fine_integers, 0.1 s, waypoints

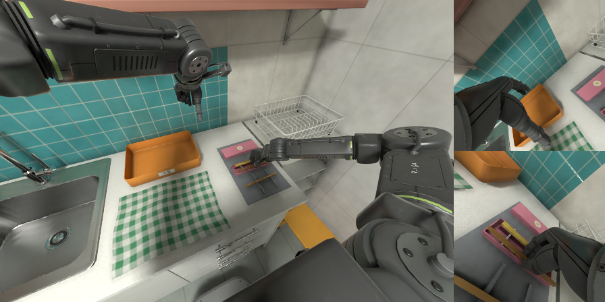R 495 -335 46, -1 0 -100, 100 0 -1, 4, tips 13 32 104, 20 49 105, 5 48 105, -8 34 51, -18 33 46. L 559 -113 348, 0 0 -100, -100 0 0, 81, tips 13 11 103, 20 -89 104, 6 -90 105, -8 -34 56, -18 -33 50. Base. Camera 129 -35 588, 65 -28 -70, -39 -92 0
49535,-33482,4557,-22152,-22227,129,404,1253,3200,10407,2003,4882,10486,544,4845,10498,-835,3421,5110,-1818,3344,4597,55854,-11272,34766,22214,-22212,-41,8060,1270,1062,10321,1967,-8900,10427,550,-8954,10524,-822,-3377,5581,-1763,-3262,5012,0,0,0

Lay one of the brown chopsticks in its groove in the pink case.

50579,-33501,4454,-22167,-22233,100,0,1353,3608,10265,1942,4753,10444,526,4587,10398,-844,3411,5117,-1810,3417,4526,55822,-11292,34769,22207,-22219,-14,8060,1266,1034,10330,1974,-8906,10425,557,-8956,10524,-825,-3384,5560,-1736,-3261,5070,-64,4,-2
